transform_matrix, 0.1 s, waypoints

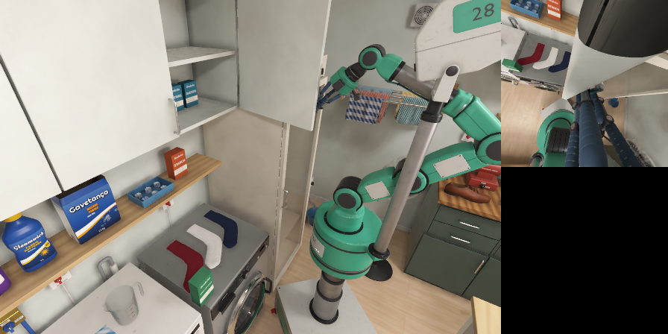R 195 -174 1721, 45 -47 -76, 10 -82 57, 17. Camera 719 856 2085, -19 -83 -52, -98 22 0
matrix: 0.889 0.101 0.447 0.195 0.330 -0.817 -0.472 -0.174 0.318 0.567 -0.760 1.721; gripper: 0.017

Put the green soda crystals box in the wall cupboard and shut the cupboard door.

matrix: 0.890 0.096 0.446 0.193 0.322 -0.824 -0.466 -0.172 0.323 0.558 -0.764 1.721; gripper: 0.031
